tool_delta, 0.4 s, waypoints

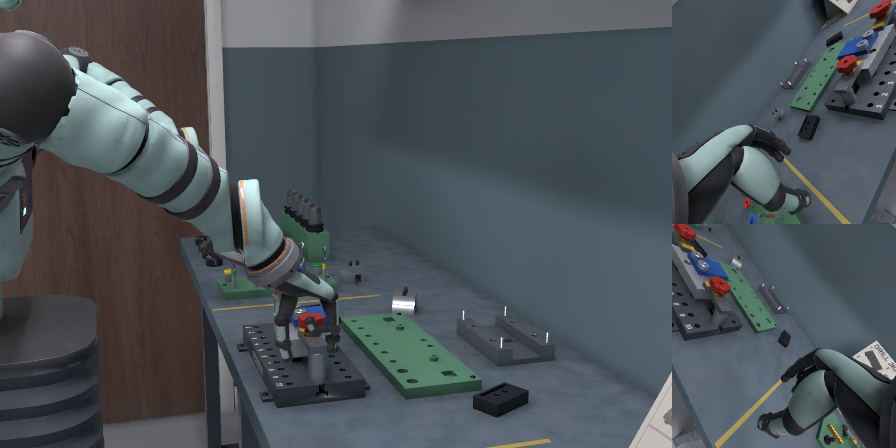R -34 345 935, 0 100 0, 86 0 50, 31, tips 13 9 105, 13 70 105, 5 37 62. L -205 345 1560, 0 100 0, -100 0 0, 48, tips 13 -9 105, 20 -69 106, 5 -69 105. Base. Camera 500, 0 20 98, 100 1 0

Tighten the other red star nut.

done
